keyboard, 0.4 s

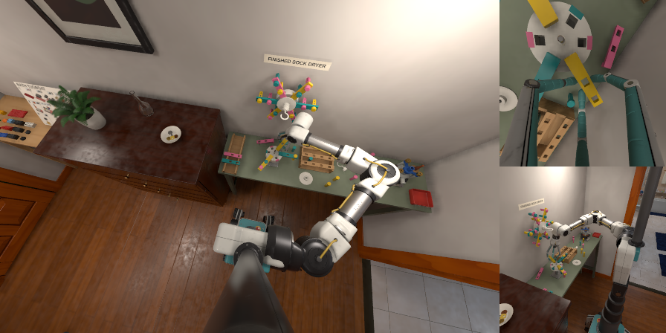R 212 934 512, -10 98 16, 17 -14 98, 25, tips 0 -18 198, 21 11 200, -14 6 197. Base. Camera 1850, 0 93 36, 100 0 0

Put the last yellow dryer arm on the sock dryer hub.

> z5 thumb 0 -7 1 index 12 8 4 middle -7 1 1
